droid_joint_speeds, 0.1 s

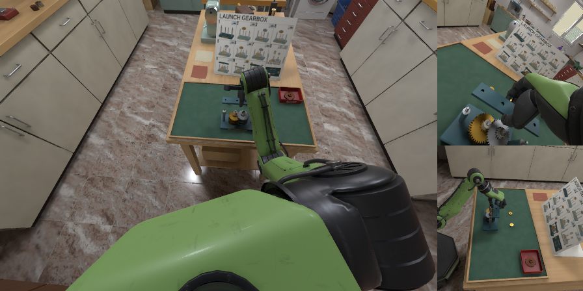R joints 22 14 114 -101 21, 543 -254 139, 0 0 -100, 93 -37 0, 28, tips 16 24 124, 24 67 126, 6 67 125, -10 43 56. Torso joints 685. Base. Camera 110 -18 639, 43 -13 -89, -29 -96 0

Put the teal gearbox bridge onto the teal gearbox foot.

[-0.11, -0.02, 0.17, -0.04, -0.05, 0.86, 0.000, 0.000, 0.000, 0.000, 0.000, 0.000, 0.000, 0.000, 0.000, 0.000, 0.000, 0.000, 0.000, 0.000, 0.000, 0.00]
